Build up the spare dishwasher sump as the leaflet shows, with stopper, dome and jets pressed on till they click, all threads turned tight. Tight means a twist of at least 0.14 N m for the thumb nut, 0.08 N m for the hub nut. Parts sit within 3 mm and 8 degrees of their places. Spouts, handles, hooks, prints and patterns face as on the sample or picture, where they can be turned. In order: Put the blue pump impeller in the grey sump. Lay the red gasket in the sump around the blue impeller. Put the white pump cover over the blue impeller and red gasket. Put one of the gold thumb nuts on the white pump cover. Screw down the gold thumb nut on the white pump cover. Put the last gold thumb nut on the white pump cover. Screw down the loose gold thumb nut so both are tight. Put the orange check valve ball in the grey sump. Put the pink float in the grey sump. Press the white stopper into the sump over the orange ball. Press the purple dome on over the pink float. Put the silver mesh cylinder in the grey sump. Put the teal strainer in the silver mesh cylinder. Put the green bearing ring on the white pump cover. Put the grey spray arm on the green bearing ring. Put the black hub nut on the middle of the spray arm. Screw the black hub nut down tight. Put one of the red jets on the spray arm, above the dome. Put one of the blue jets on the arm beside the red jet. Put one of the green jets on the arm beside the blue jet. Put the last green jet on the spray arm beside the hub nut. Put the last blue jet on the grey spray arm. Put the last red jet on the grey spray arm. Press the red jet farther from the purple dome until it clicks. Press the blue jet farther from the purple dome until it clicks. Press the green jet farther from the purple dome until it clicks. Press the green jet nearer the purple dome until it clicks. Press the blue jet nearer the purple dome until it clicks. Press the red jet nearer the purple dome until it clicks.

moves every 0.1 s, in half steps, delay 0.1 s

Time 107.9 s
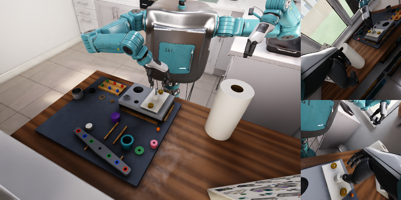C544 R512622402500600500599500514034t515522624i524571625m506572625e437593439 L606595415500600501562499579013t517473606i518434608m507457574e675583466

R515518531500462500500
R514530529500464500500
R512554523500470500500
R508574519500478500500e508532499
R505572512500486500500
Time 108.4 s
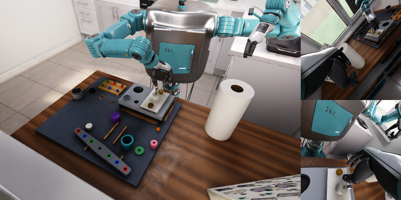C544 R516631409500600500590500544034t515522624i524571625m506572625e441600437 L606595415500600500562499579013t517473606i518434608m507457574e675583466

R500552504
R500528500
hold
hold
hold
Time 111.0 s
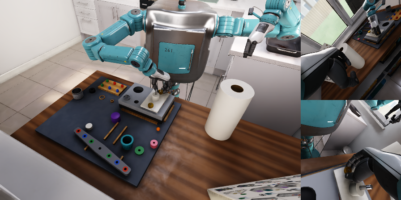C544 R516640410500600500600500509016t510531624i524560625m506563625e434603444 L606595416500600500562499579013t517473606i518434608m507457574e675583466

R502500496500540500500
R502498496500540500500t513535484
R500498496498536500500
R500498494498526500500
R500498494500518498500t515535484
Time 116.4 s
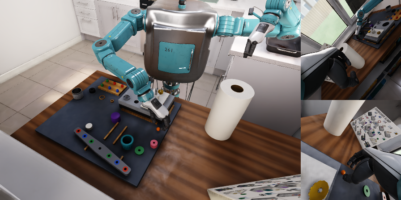C544 R513650364500600500578500437031t515523624i524570625m507570625e448603434 L606595415500600500562499579013t517473606i518434608m507457574e675583466

R500528504t500502500i500498500m500498500
R500526502t501507499i500497500m500496499
R500526500t501517495i499491498m500492497
R500522500t500501500i500499500m500499500
R500514500t499493502i501502501m500504502
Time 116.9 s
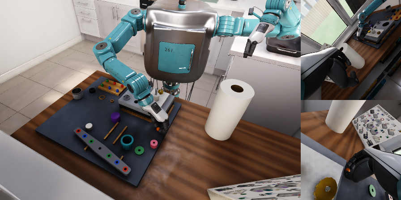C544 R513656365500600500578500437010t516537621i523562624m506562623e449606435 L606595415500600500562499579013t517473606i518434608m507457574e675583466

Rt499488503
hold
Ri500502500m500501500
hold
hold
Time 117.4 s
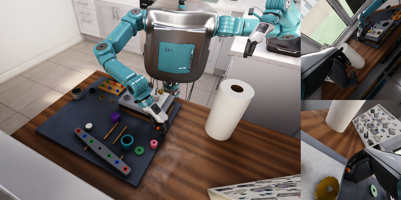C544 R513657365500600500578500437025t515527624i524567625m506567625e449607435 L606595415500600500562499579013t517473606i518434608m507457574e675583466

Rt500501500i500498500m500498500
Rt500504500i500495500m500495500
hold
Rt500505500i500495500m500495500
Rt500505500i500495500m500495500
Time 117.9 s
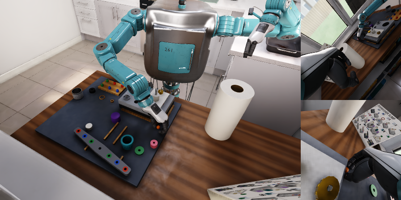C544 R513657365500600500578500437019t515528625i524562625m506562625e449607435 L606595416500600500562499579013t517473606i518434608m507457574e675583466

Rt500505500i500495500m500495500
Rt500507500i500495500m500495500
Rt500508499i500495500m500495500
Rt500509499i500495500m500495500
Rt500509499i500494500m500495500
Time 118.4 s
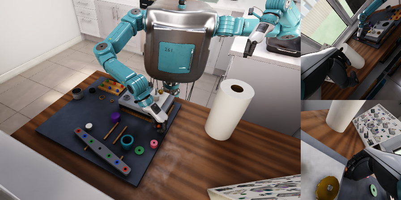C544 R513657365500600500578500437008t515532625i524555626m507555626e449607435 L606595416500600500562499579013t517473606i518434608m507457574e675583466

Rt500508499
Rt500508499
R502500498t500503499i499498499
R500486500t501507498i499497499m500497499
R500466502500502500500t501509497i499496499m499496498
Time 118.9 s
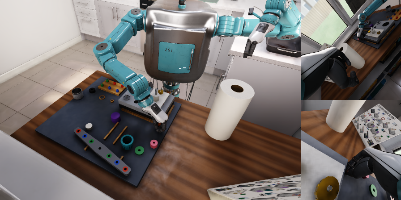C544 R513656365500600500578500437000t515540624i524550625m507550625e448606435 L606595415500600501562499579013t517473606i518434608m507457574e675583466

R493440509498506500500
R483422517498512500500t500503499i499499499m500499499
R471422534500520500500e451456520
R460434547502528500500
R454454556502534500500
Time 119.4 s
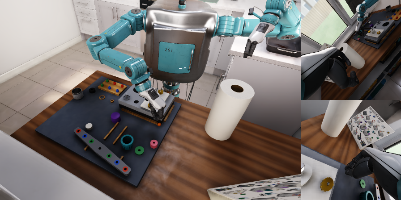C544 R508640370500600499570500429000t514540624i523548625m506550625e442599437 L606595415500600501562500579013t517473606i518434608m507457574e675583466

R453468558500536500500
R453476558500536500500
R452480556500534500500
R452484556502534500500
R452492556502534500500t501503499i501501500
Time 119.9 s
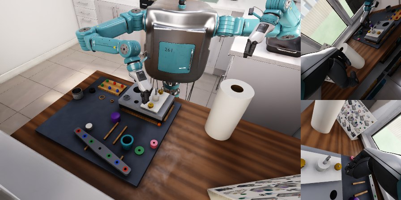C544 R496632385500600499544499410000t514540624i523548625m507550625e427594449 L606595415500600501562500579013t517473606i518434608m507457574e675583466

R456516550502532500500
R465542541502526500500
R478550526502516502500
R491544511e493512511
R500526502
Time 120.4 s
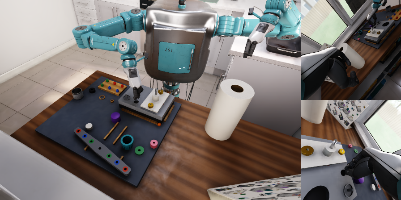C544 R487640396499600500523500403000t514539624i523547625m506550625e419597459 L606595415500600501562499579013t517473606i518434608m507457574e675583466

R500508500500500500500
hold
R500500500
hold
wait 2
R500484500
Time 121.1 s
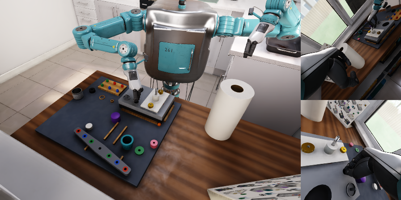C544 R487641396499600500523500403000t514539624i523547625m506550625e419597459 L606595415500600500562499579013t517473606i518434608m507457574e675583466

R500466500i501502501
R500460500t500503499
R500466500
R500480500t500503499
R500492498i499500499
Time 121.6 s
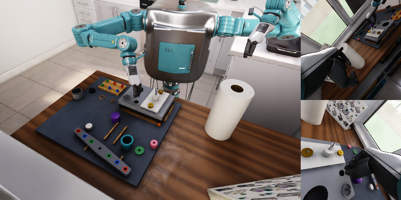C544 R487634396499600500523500403000t515540624i524550626m507550625e419594459 L606595415500600500562499579013t517473606i518434608m507457574e675583466

hold
hold
Ri500501500
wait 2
Rt500502500i501504501m500498499
Rt500490502i504517504m499493492
Rt499473503i499539504m498487476
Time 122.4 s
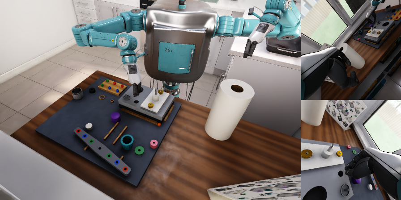C544 R487633396499600500523500403000t514538625i524551626m506548623e419594458 L606595415500600500562499579013t517473606i518434608m507457574e675583466

Rt498465502i496546501m499491461
Rt501463498i492539497m501501462
Rt502472496m501505478
Rt502483496i495513496m501503492
Rm501502497
